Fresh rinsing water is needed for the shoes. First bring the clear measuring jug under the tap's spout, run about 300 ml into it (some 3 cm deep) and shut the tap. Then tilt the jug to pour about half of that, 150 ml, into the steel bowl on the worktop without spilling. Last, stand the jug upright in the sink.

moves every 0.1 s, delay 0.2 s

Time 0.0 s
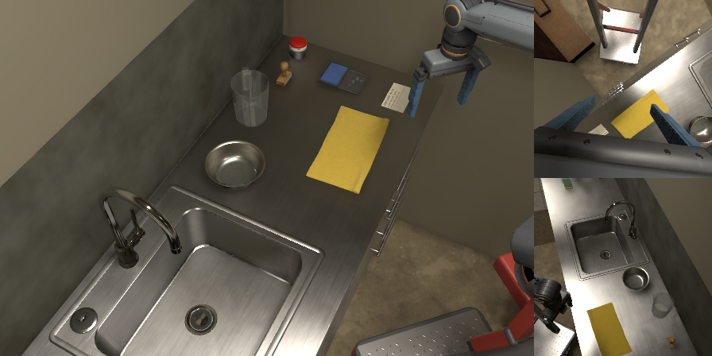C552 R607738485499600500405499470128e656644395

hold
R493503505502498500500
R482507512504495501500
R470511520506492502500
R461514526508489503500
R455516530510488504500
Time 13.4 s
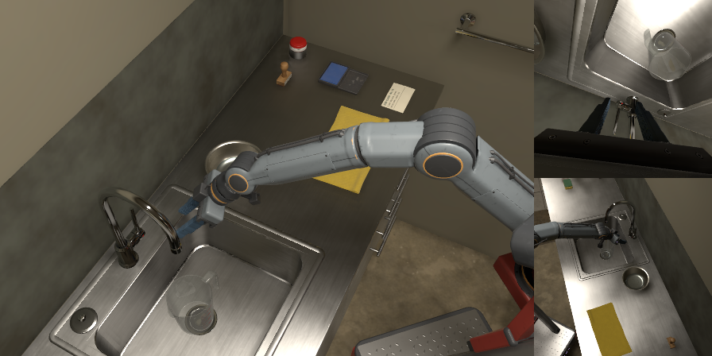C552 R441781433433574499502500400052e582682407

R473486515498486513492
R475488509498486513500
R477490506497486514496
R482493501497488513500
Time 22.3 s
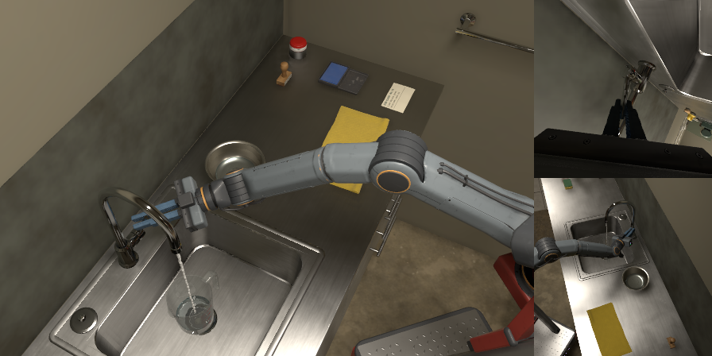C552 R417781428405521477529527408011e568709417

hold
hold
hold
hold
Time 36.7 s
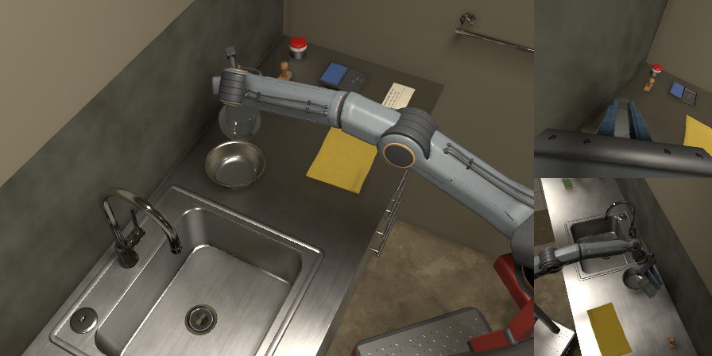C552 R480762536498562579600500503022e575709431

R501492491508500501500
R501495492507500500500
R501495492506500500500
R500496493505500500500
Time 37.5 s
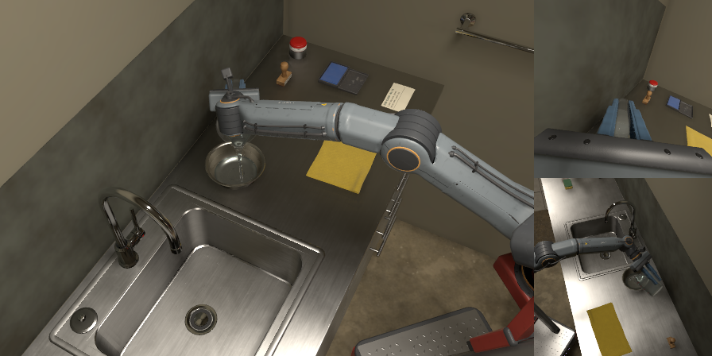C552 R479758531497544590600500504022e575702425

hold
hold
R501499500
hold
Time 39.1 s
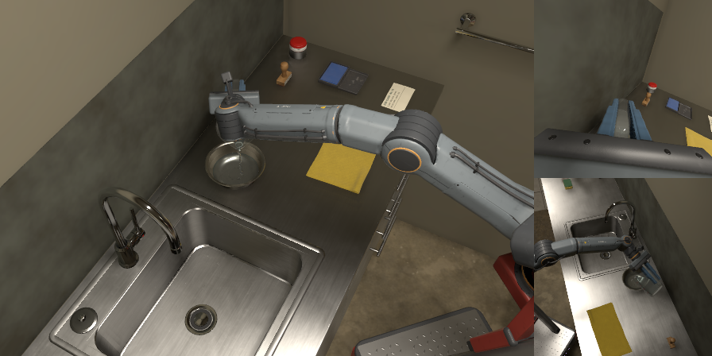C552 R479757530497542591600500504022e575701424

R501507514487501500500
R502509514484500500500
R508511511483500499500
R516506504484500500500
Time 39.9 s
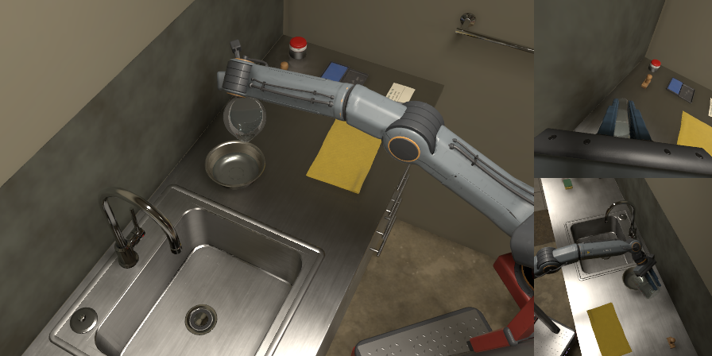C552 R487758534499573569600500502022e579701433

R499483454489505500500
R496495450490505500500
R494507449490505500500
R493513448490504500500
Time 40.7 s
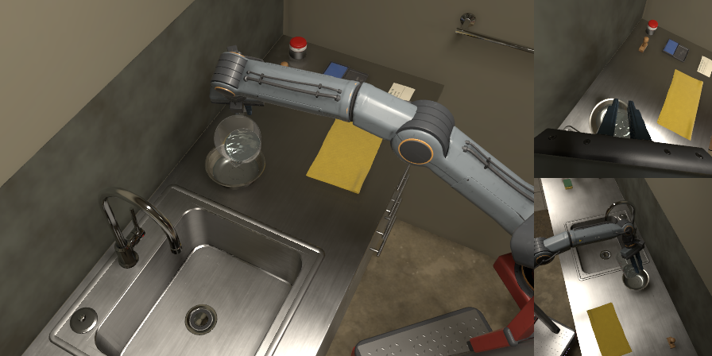C552 R484759493504590544599501490022e579694422

R494524454491504501500
R493526454491503501500
R494526456492503501500
R493527456492504501500
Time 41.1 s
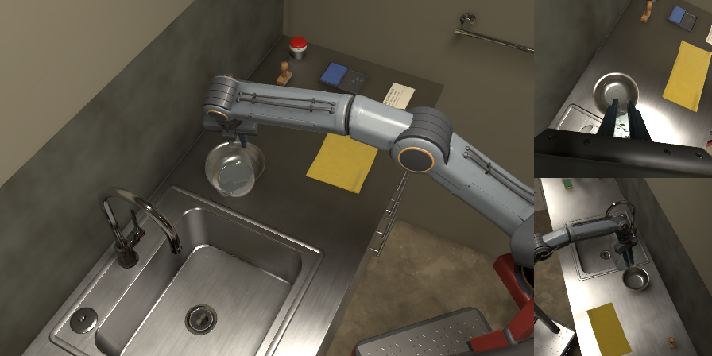C552 R481770474505594533599500485022e577693416

R494529457491504501500
R494529458491504502500
R495531459492504502500
R495531459492504502500
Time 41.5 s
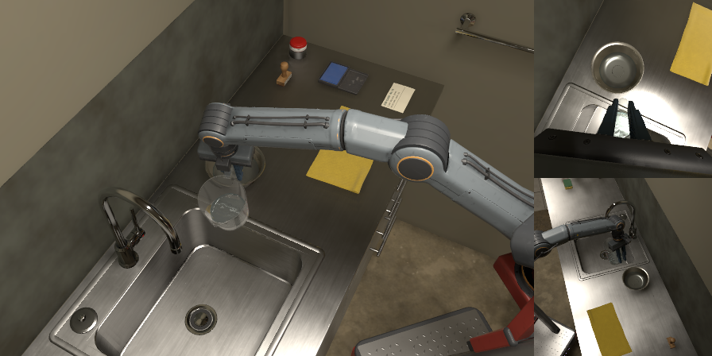C552 R478781458505597523598500479022e575694412

R495533461492504501500
R496535462491504502500
R496537464491504502500
R497537468491504503500
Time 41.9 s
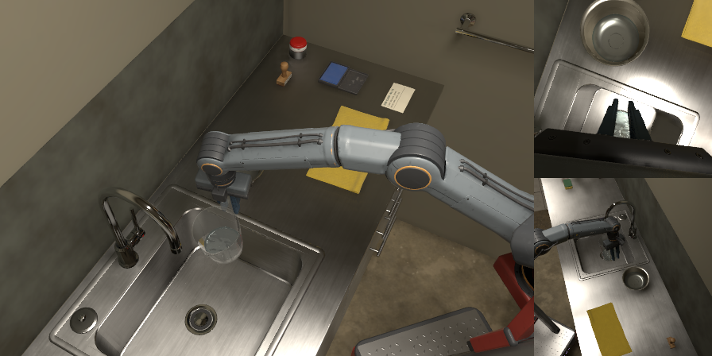C552 R476796441504599512596500473022e572696408

R497541470492504503500
R498542475492505503500
R498545480492504503500
R499547485492504502500
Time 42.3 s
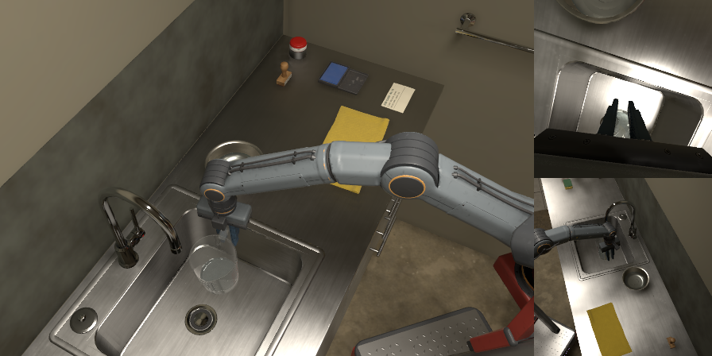C552 R475813428500600502594500466022e570700406

R499545491493504502500
R500544496495503502500
R500536499497501502500
R500528500
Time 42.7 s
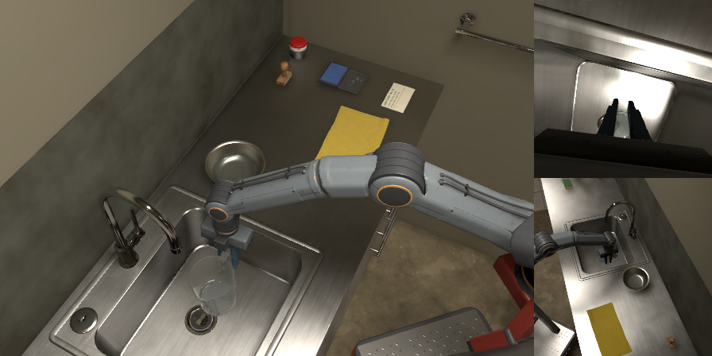C552 R475833424498600493592499461022e566710408

R500517500499500501500
R500512500499500501538
R500505499
hold
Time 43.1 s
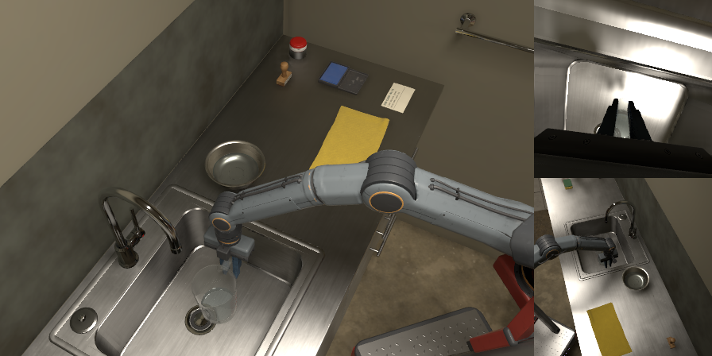C552 R474842424497600492592500461022e564715409

hold
hold
hold
hold
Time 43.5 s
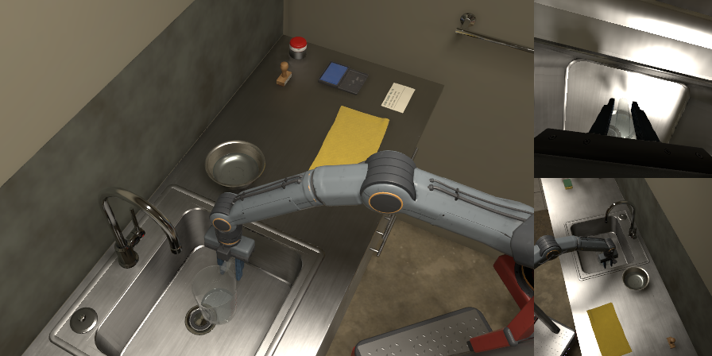C552 R474843424497600492592500461060e564715409

hold
hold
hold
R501491501
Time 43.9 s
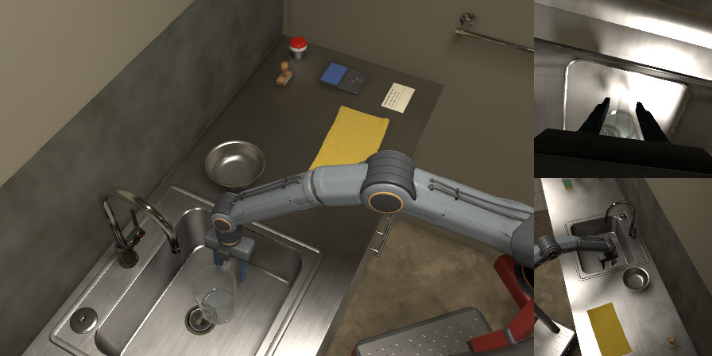C552 R474843424496600492592500461060e564715409

R501480502
R501467503
R502460503
R502453504
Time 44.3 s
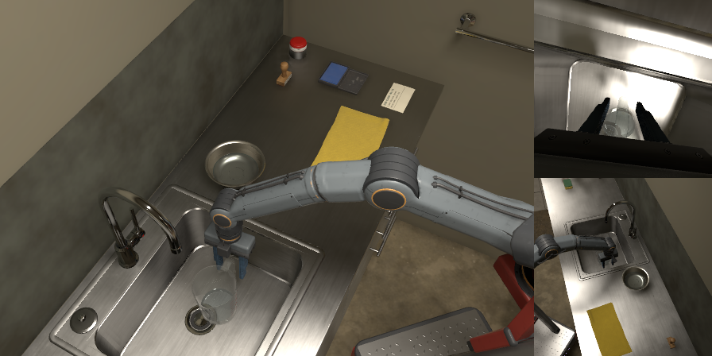C552 R475835424496600492592500461060e566710409

R503450503
R508449500
R513449495
R518450491
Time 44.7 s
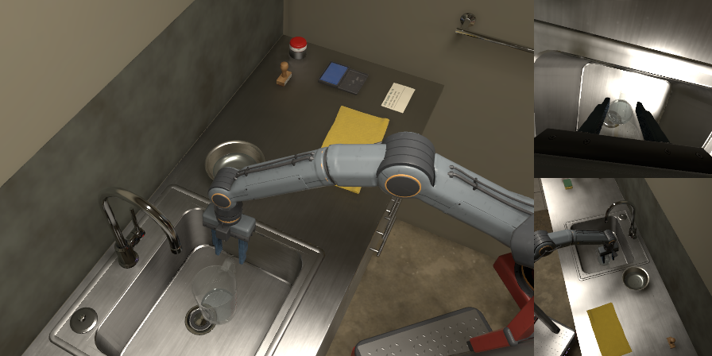C552 R476814425496600492592501461060e572697408

R520452489
R519459489
R515470491
R508484494
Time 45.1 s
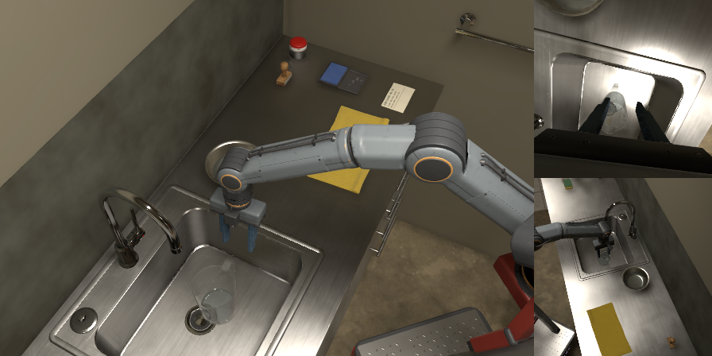C552 R485793421496600492592501461060e582682405

R503494498
hold
hold
hold
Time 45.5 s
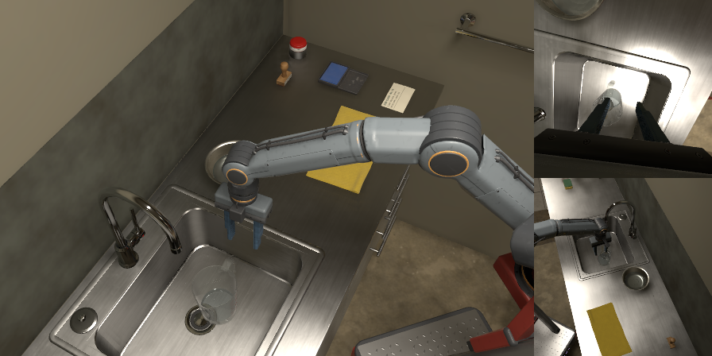C552 R486790420496600492592500461060e584679404

hold
hold
hold
hold
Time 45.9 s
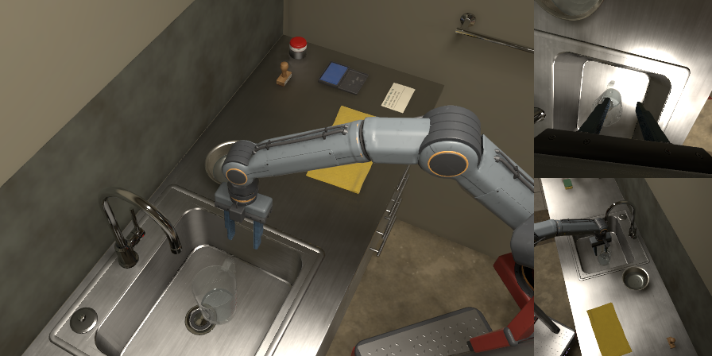C552 R486790420496600492592500461060e584679404

hold
hold
hold
hold
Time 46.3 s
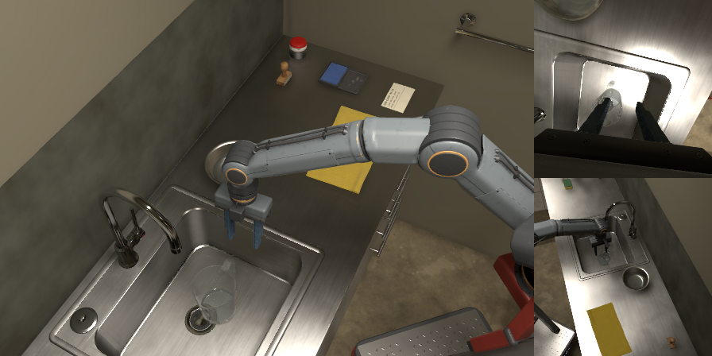C552 R486790420496600492592500461060e584679404

hold
hold
hold
hold
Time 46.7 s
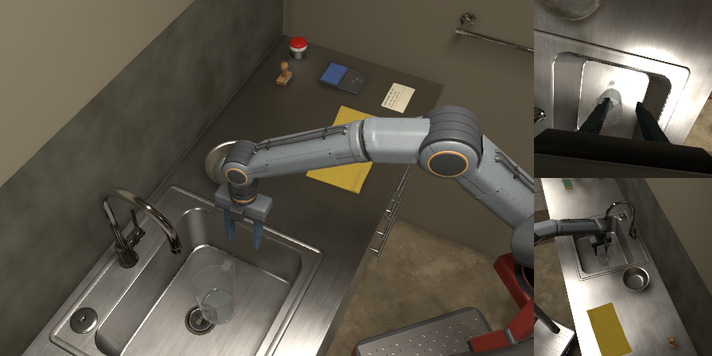C552 R486790420496600492592500461060e584679404

done
